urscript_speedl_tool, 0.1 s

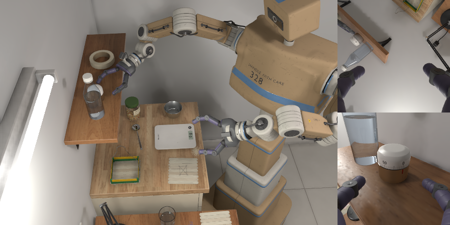R -279 952 1059, -66 28 -70, -72 0 69, 85, tips 0 -51 146, 0 51 147. L 83 895 736, -80 52 30, 19 70 -69, 88, tips 0 53 147, 0 -52 147. Camera 2322, -2 73 69, 100 2 0

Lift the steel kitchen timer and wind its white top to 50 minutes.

speedl(in_tool([0.002, -0.001, 0.127, -0.03, 0.02, -0.01]), a=5) # right
rq_move(92) # right
set_thumb([0.000, 0.000, 0.000]) # right
set_index([0.000, -0.016, 0.000]) # right
speedl(in_tool([0.000, 0.000, 0.000, 0.00, 0.00, 0.00]), a=5) # left
rq_move(75) # left
set_thumb([0.000, 0.000, 0.000]) # left
set_index([0.000, 0.000, 0.000]) # left
